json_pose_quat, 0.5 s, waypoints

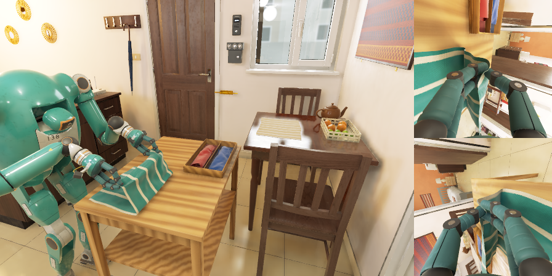R 543 -137 885, 85 0 -53, -53 -1 -85, 0, tips 0 -5 146, 12 4 148, -12 4 146. L 546 126 886, 85 -1 -52, 52 0 85, 0, tips 0 10 146, 12 0 146, -12 0 147. Base. Camera 1076 -694 1356, -29 87 -39, 95 31 -1
{"right": {"position": [0.543, -0.137, 0.885], "rotation": [0.341, -0.622, 0.616, -0.342], "gripper": 0.000, "thumb": [0.000, -0.005, 0.146], "index": [0.012, 0.004, 0.148], "middle": [-0.012, 0.004, 0.146]}, "left": {"position": [0.546, 0.126, 0.886], "rotation": [0.348, 0.617, 0.616, 0.344], "gripper": 0.000, "thumb": [0.000, 0.010, 0.146], "index": [0.012, 0.000, 0.146], "middle": [-0.012, 0.000, 0.147]}, "base": [0.000, 0.000, 0.000]}

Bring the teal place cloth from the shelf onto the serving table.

{"right": {"position": [0.596, -0.136, 0.861], "thumb": [0.000, 0.008, 0.139], "index": [0.012, -0.008, 0.142], "middle": [-0.012, -0.005, 0.142]}, "left": {"position": [0.601, 0.124, 0.866], "thumb": [0.000, -0.002, 0.140], "index": [0.012, 0.008, 0.143], "middle": [-0.012, 0.008, 0.143]}}
